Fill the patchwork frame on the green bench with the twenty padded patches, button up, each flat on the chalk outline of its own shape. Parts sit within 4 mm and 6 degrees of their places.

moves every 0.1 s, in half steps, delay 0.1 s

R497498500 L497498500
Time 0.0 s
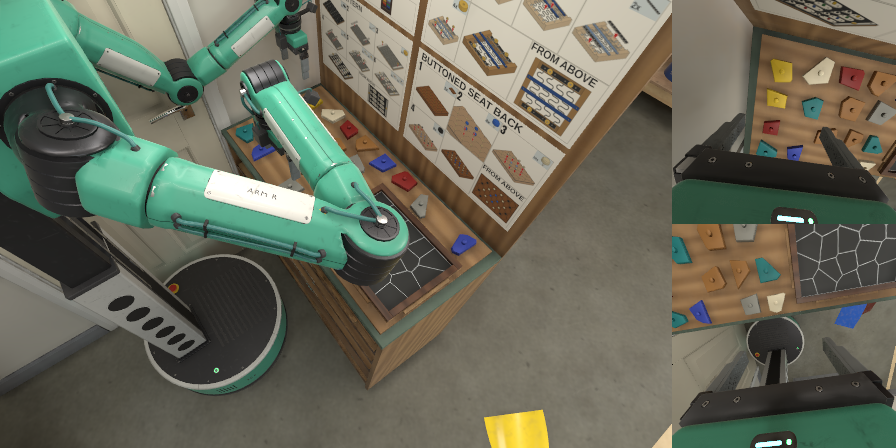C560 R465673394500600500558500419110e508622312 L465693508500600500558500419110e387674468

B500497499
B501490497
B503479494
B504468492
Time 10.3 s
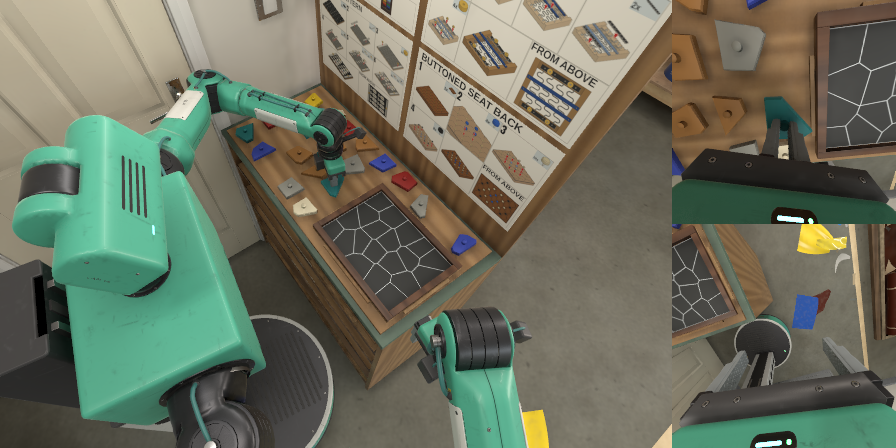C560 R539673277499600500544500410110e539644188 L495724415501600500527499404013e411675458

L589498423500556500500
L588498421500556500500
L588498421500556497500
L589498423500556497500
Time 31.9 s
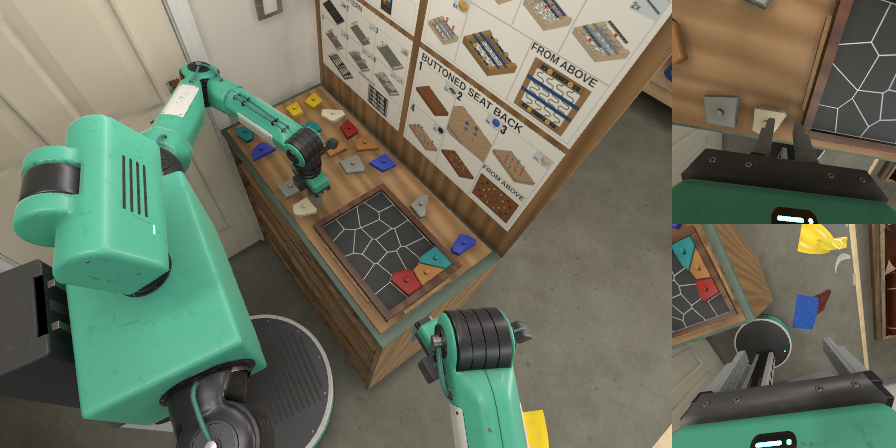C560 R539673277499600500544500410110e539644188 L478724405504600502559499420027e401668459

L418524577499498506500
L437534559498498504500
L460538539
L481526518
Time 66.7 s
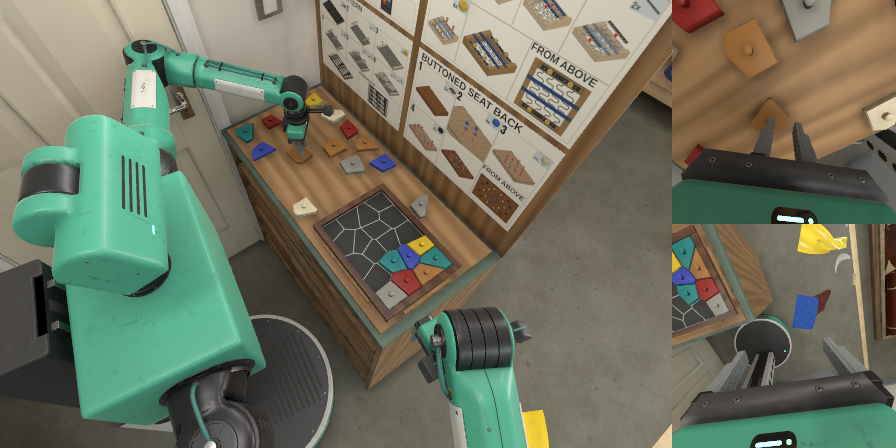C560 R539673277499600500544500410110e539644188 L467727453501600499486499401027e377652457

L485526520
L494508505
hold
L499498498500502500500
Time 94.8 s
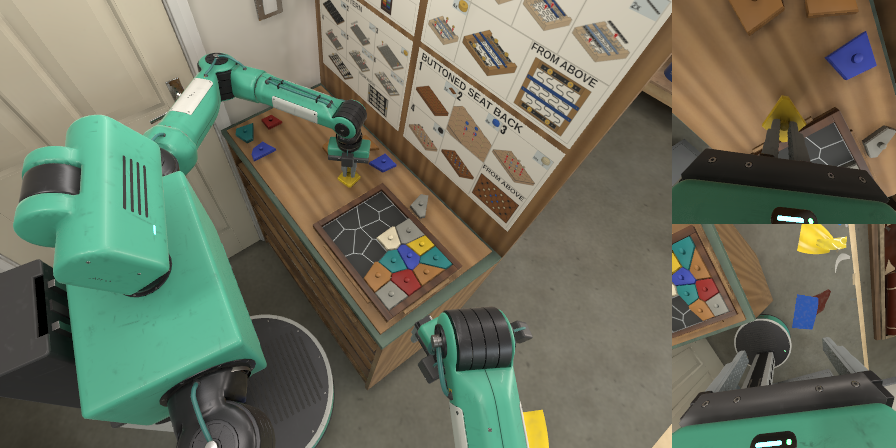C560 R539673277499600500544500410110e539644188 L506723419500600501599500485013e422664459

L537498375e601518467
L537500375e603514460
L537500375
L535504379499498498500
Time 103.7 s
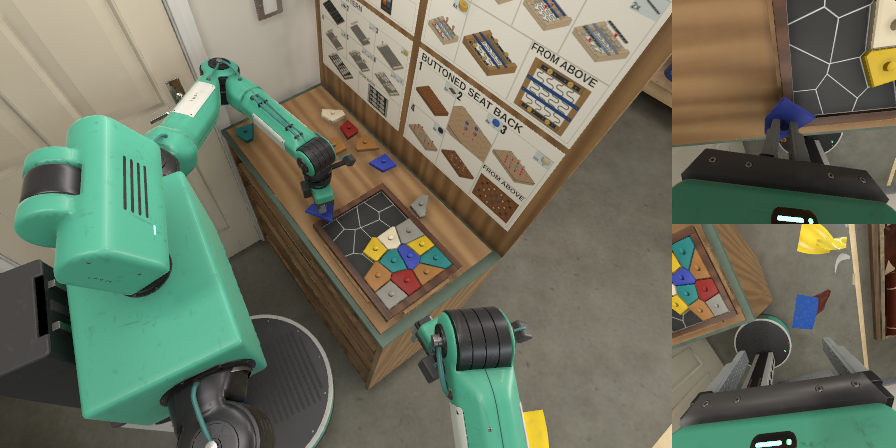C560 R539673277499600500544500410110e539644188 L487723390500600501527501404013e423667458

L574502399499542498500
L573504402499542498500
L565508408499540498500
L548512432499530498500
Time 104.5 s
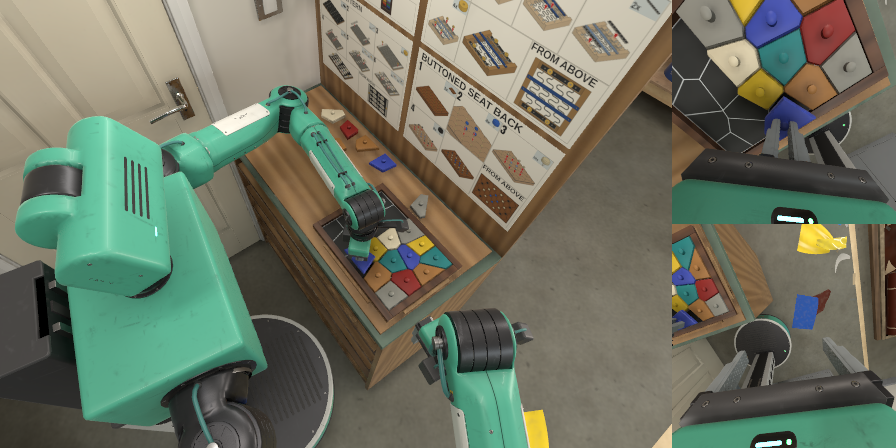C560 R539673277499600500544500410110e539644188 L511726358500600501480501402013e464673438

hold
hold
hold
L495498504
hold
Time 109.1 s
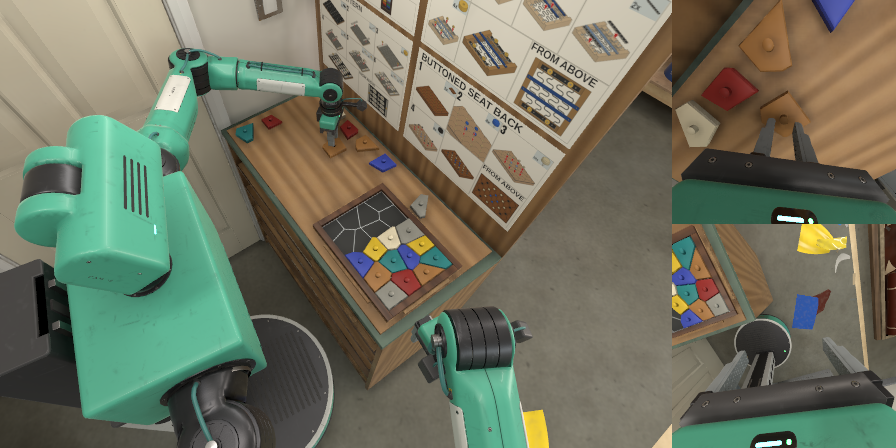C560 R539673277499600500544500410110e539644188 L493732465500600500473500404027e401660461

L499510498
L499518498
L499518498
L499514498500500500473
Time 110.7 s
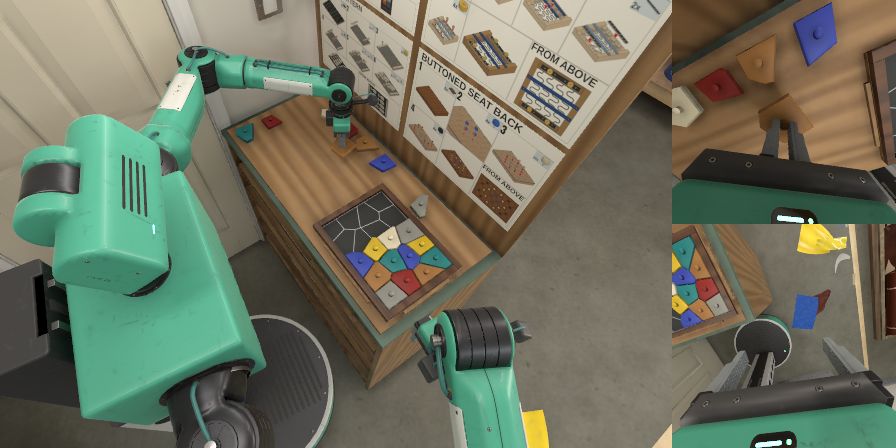C560 R539673277499600500544500410110e539644188 L502723451500600500506500400013e407659461

L561498396499434498500
L561496399499434498500
L560498398499432498500
L561498396500432500500
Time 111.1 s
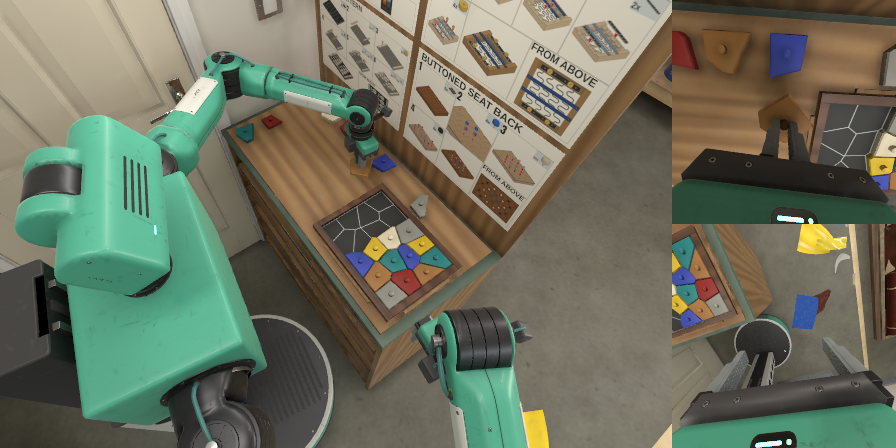C560 R539673277499600500544500410110e539644188 L515723430500600500552500415013e424662459

L560500398500432500500
L559502400499432498500e593514463
L559504403499434498500
L554506410500440500500
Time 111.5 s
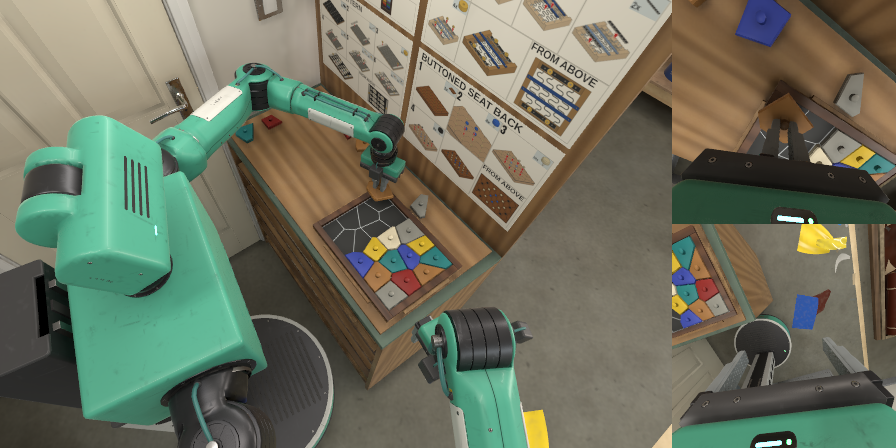C560 R539673277499600500544500410110e539644188 L529723408500600501587500450013e443666452

L540512431500454500500
L524514456499470498500
L508510481499486498500
hold
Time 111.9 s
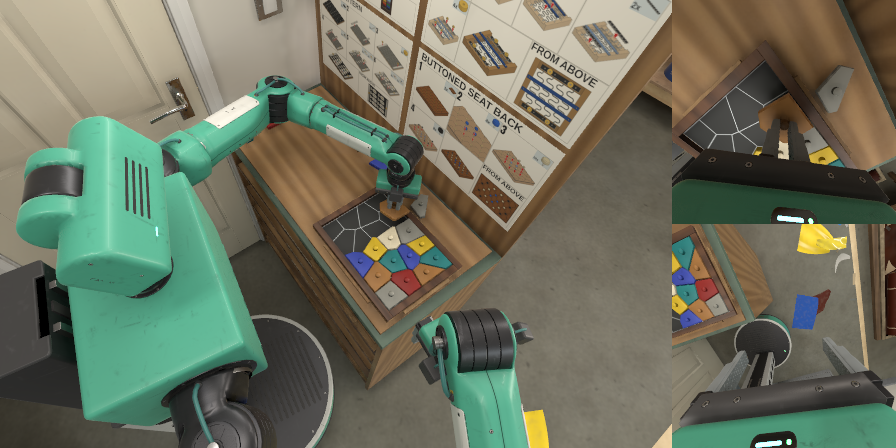C560 R539673277499600500544500410110e539644188 L537726395500600501598500478013e457670444

hold
L498498501
L500500500
L497510500
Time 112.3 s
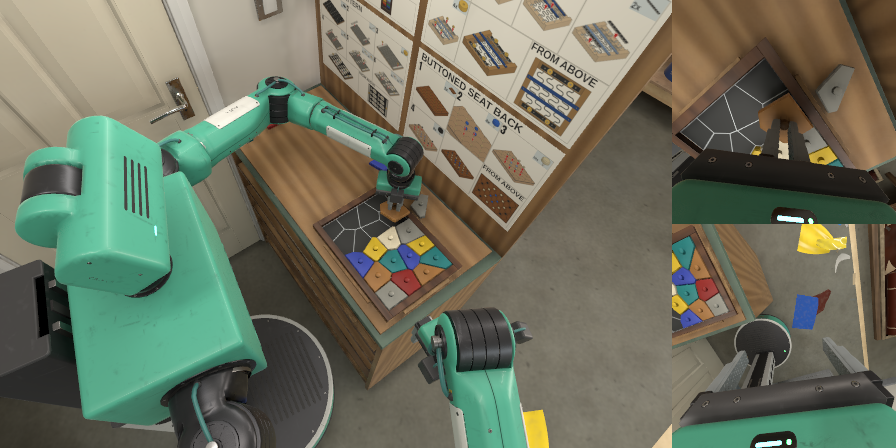C560 R539673277499600500544500410110e539644188 L537726395500600501598500478013e457670444

L497522500
L497528500
L497530500
L497524502
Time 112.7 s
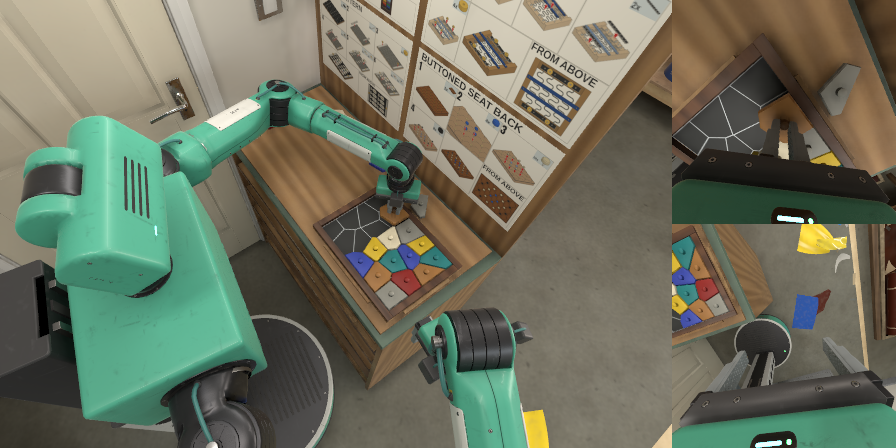C560 R539673277499600500544500410110e539644188 L537731394500600501598500478013e457672443

L498514501500500500514
L498506501
hold
hold
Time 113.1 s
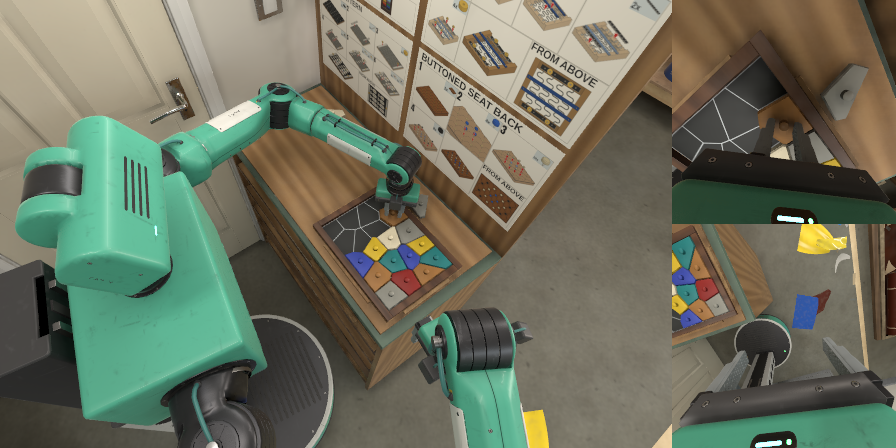C560 R539673277499600500544500410110e539644188 L537734395500600501598500478027e457674443

L497494500
L497474500e504482502
L497452502
L494448515502500499500
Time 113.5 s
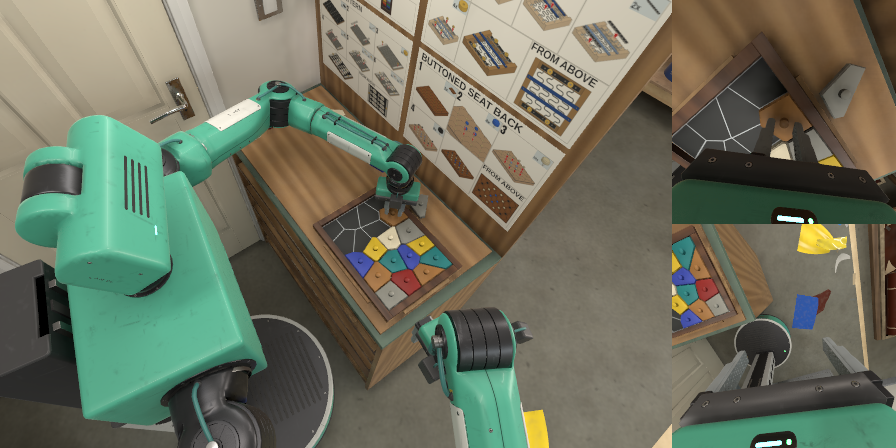C560 R539673277499600500544500410110e539644188 L537731395500600501598500478027e457673443

L486460534
L476474564504502499500
L467486591504504499500
L461494606504504499500e436486535
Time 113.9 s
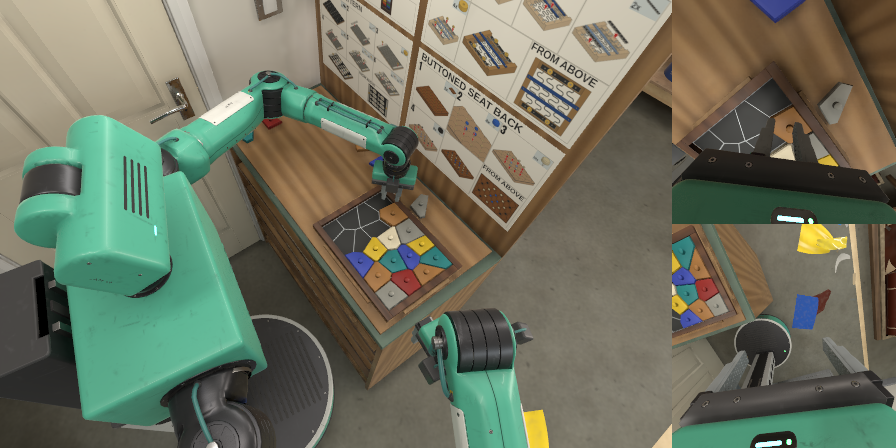C560 R539673277499600500544500410110e539644188 L534724404501600503597500477027e453668447

L459498610506502498500e436484532
L461498612506502498500e434486529
L461500612507504499500e437488524
L461500612507504499500e442486520
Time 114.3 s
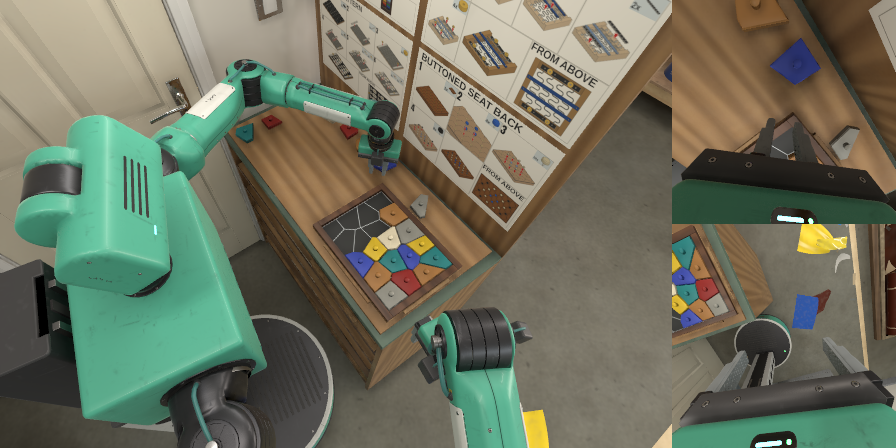C560 R539673277499600500544500410110e539644188 L526723428502600507597500475027e438665454

L461498609506504498500
L459498610506504498500
L459498610506504498500
L461500609508502497500
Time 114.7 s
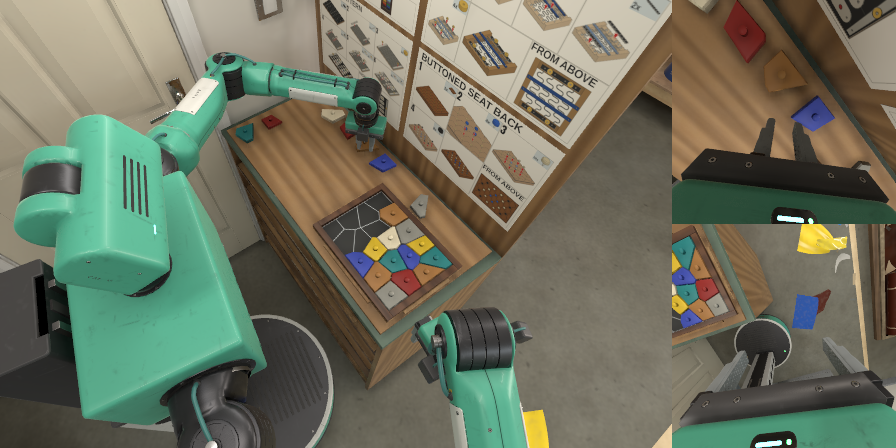C560 R539673277499600500544500410110e539644188 L518724452503599511596500472027e424662458

L461502609509502498500e462490507
L464510607507504499500e468490505
L466520600506504498500
L472534575
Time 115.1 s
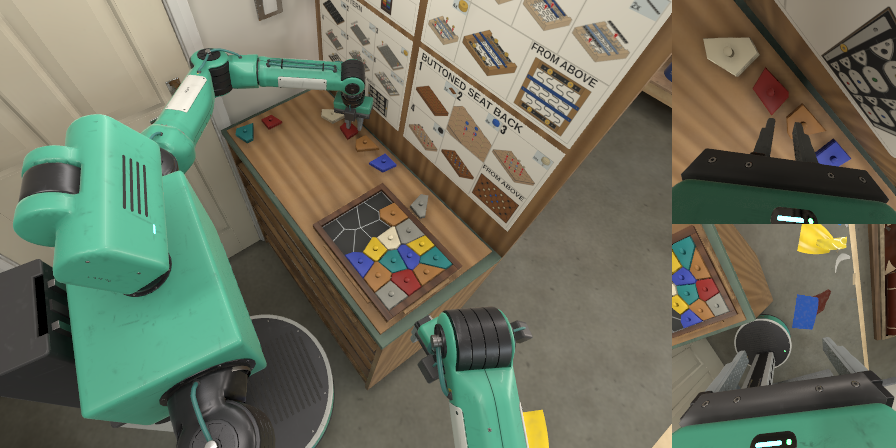C560 R539673277499600500544500410110e539644188 L510725475505599515595500469027e415660460

L480536546504500499500
L490522520
hold
L500498497
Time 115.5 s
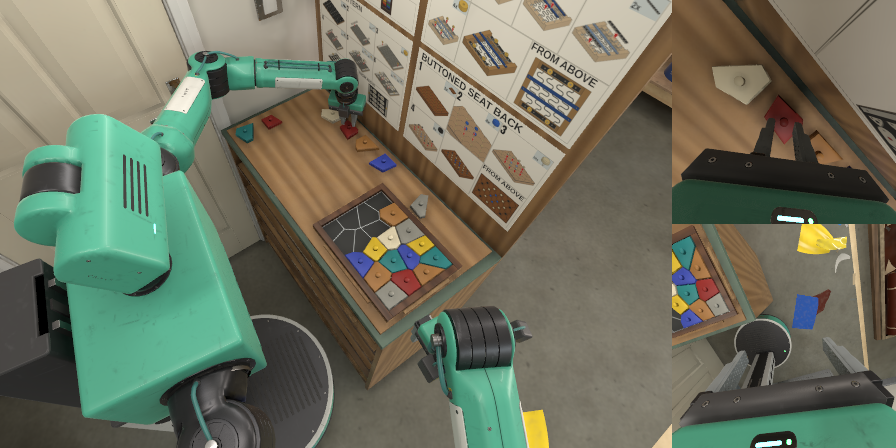C560 R539673277499600500544500410110e539644188 L507732485505598517595500469027e412662460

hold
hold
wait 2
L501496494
hold
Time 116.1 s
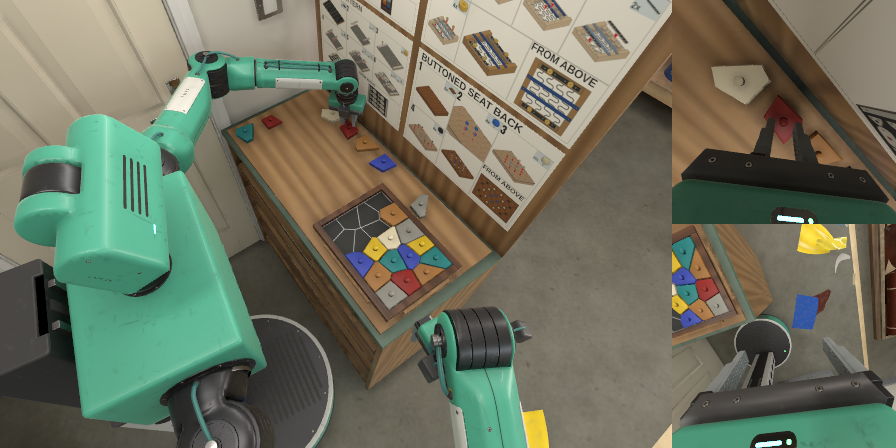C560 R539673277499600500544500410110e539644188 L507732485505598517595500469027e412662460

hold
hold
L497510500
L496520501
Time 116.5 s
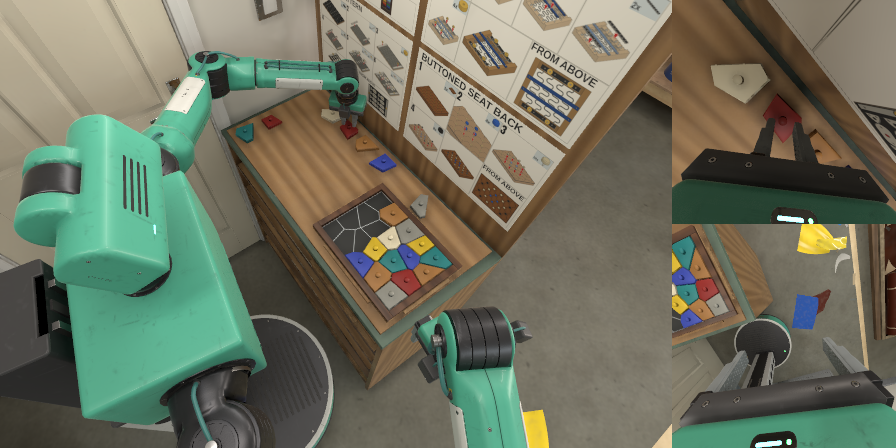C560 R539673277499600500544500410110e539644188 L507731484505598517595500469027e412662460

L497520500
L499514498500500500473
L499508498
hold
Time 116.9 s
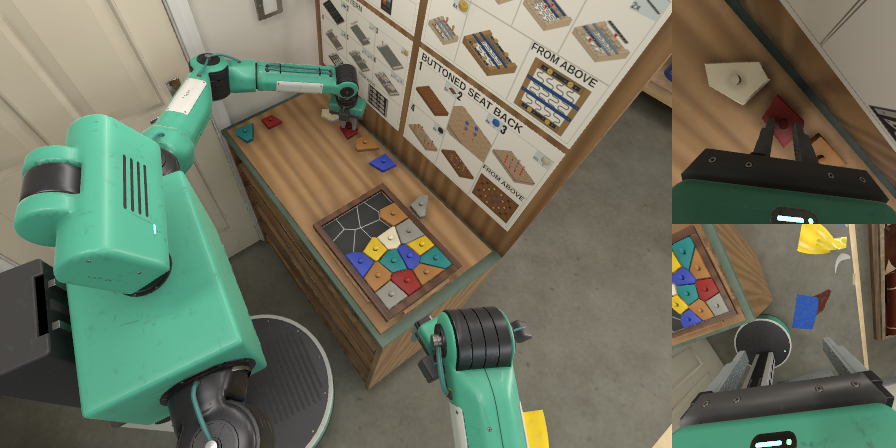C560 R539673277499600500544500410110e539644188 L507736484505598517595500469021e413664460

hold
L497496500
L497470500
L499444496500502500500
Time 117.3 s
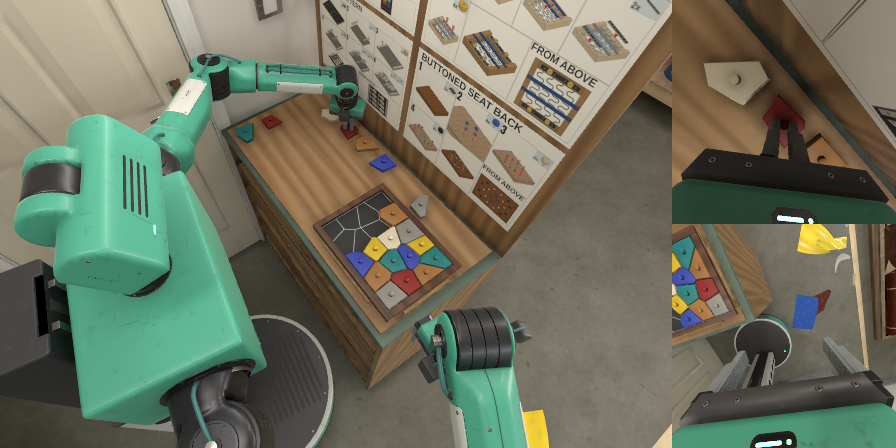C560 R539673277499600500544500410110e539644188 L507735484505598517595500469012e413664460

L502436480500508500500
L505446461500518500500
L510466429500532500500e501486502
L515482399500544500500e506492501
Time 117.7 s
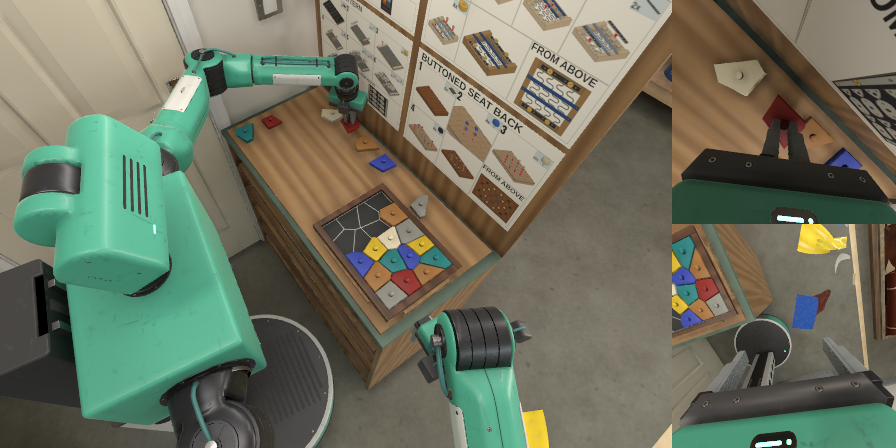C560 R539673277499600500544500410110e539644188 L508724479507598517592500460012e411661460

L520492383500552500500e510498500
L520498376500556500500
L523498373500556500500
L521498374498556501500
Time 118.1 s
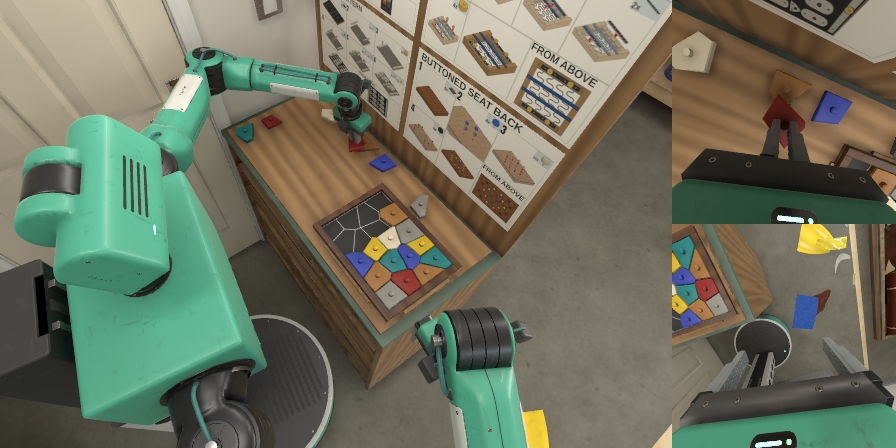C560 R539673277499600500544500410110e539644188 L512723454513598513570501428012e412660460

L521500374498556501500
L520500376499556498500e549504492
L521498374499556498500
L521496374500556500500
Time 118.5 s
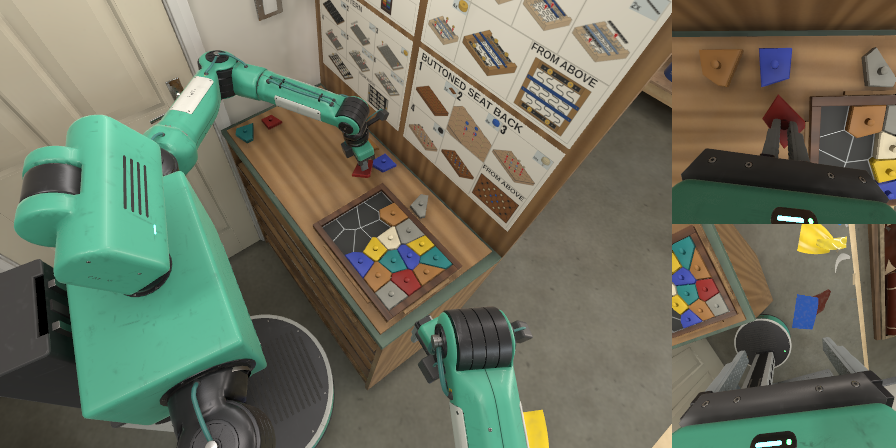C560 R539673277499600500544500410110e539644188 L517723427517598507535501406012e420661459

L521500374500554500500
L521500377500554500500
L519504381498554501500e573512476
L517508388498550501500e573508473
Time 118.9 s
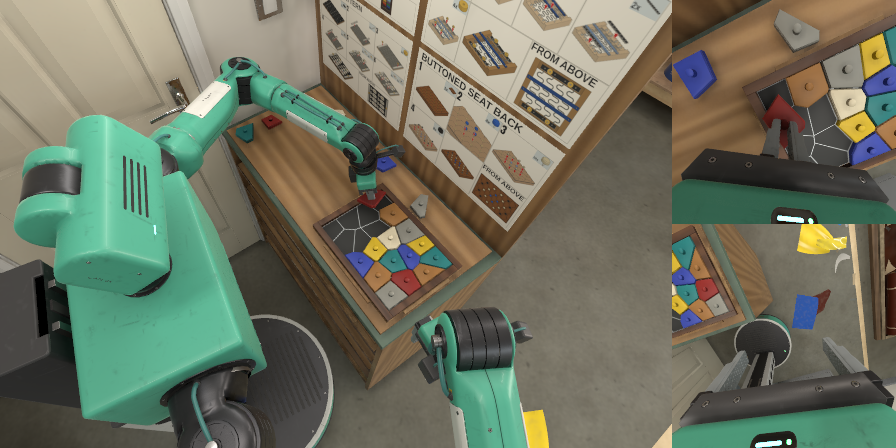C560 R539673277499600500544500410110e539644188 L521723401518598500495501400012e434664456

L513510416499538498500
L508512445499524498500
L502508476499512498500
L498502494
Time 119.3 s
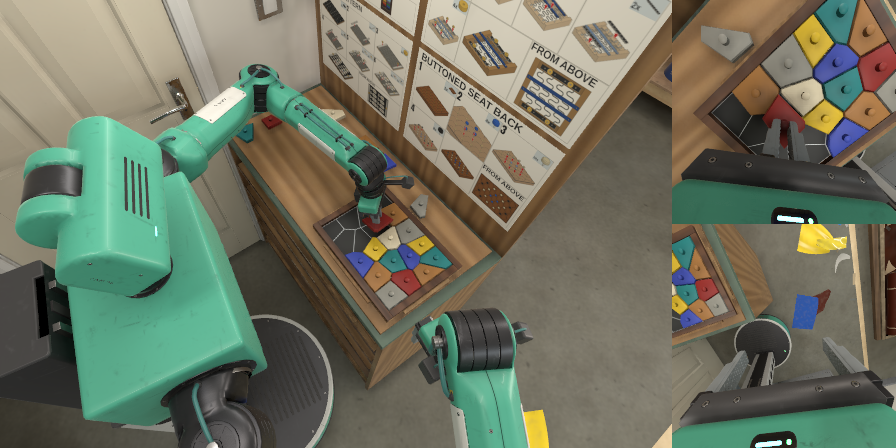C560 R539673277499600500544500410110e539644188 L524726385517598495470500405012e445666451

hold
hold
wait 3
L497498502
hold
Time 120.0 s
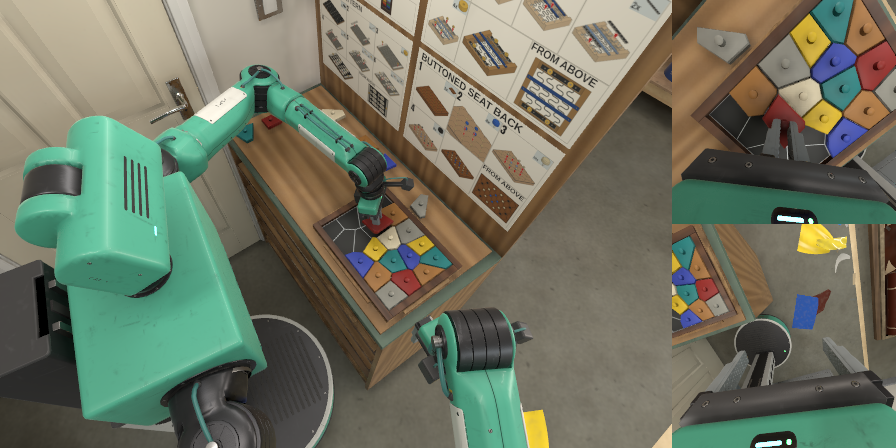C560 R539673277499600500544500410110e539644188 L524726385517598495470500405012e446666451

hold
hold
L497510500
L497524500
L497532500
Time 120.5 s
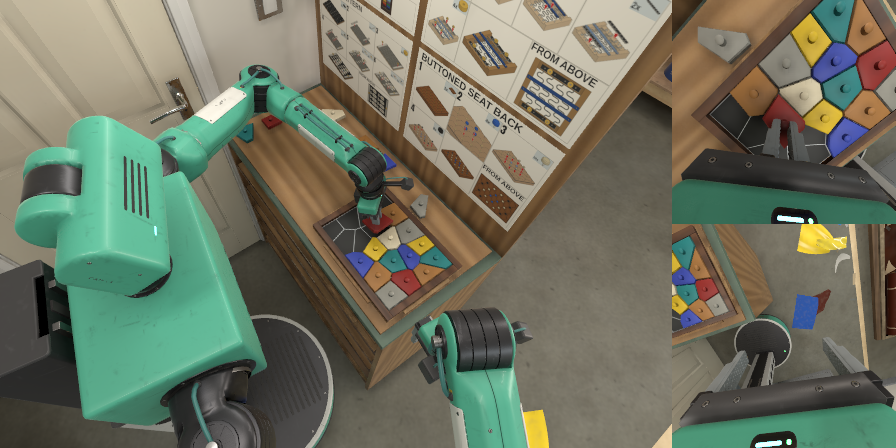C560 R539673277499600500544500410110e539644188 L524726385518598495470500405012e446667451

L497530500500498500500
L497522500
L497514500500500500515
L497506500
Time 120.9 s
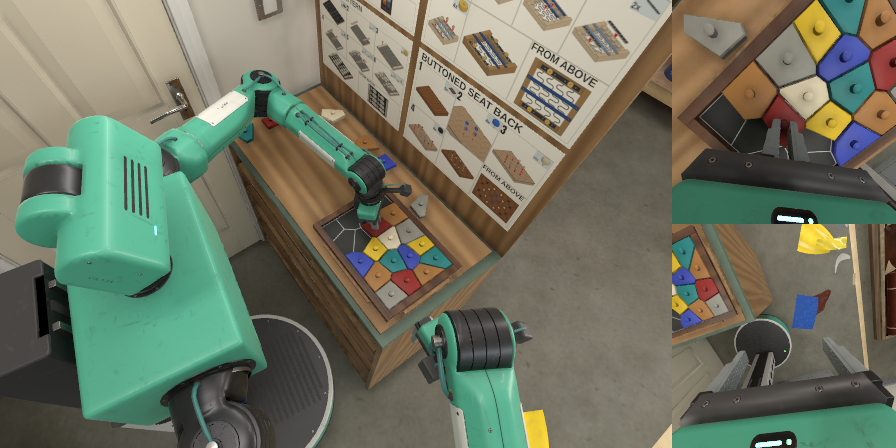C560 R539673277499600500544500410110e539644188 L524733385517598495470500404012e445670450

hold
hold
L500494500
L500474500
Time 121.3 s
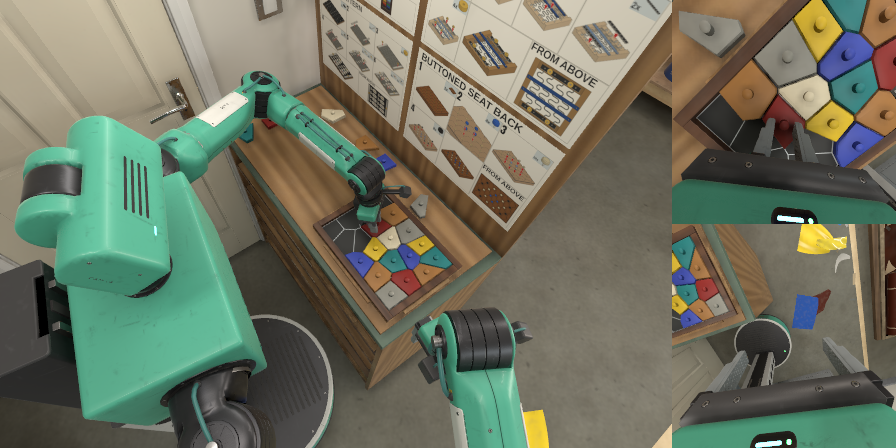C560 R539673277499600500544500410110e539644188 L524734385517598495470500405027e445671450

L501452502500498500500
L509450508501492502500
L525462516501482504500e522480493
L551478529501464507500e542480482
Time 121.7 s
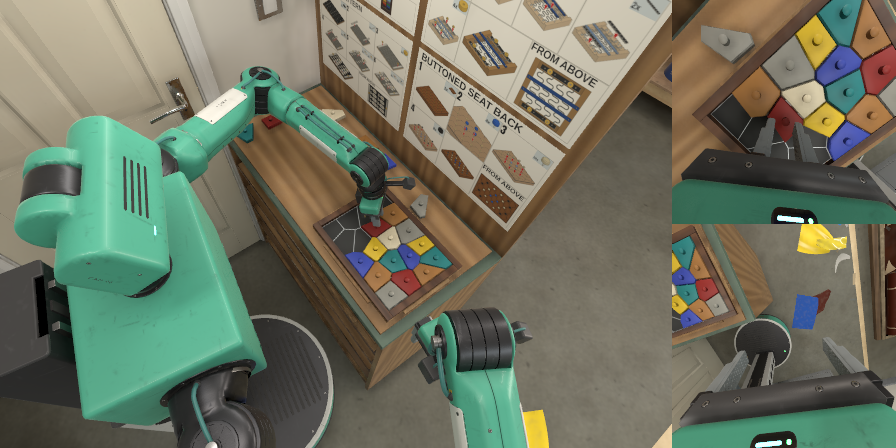C560 R539673277499600500544500410110e539644188 L526725386517599496474501403027e446667451

L573490542501448512500
L585498548500440513500
L589500552498438514500
L586510552497438512500
